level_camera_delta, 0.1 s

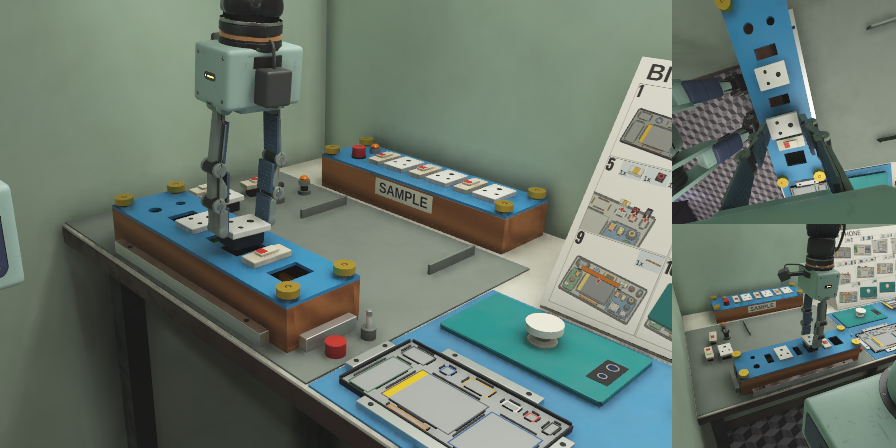R -97 299 753, -7 100 0, 73 5 68, 51. Base. Camera 1200, 1 38 92, 100 -2 0

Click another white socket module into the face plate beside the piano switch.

R500503500500500500493 B500500500
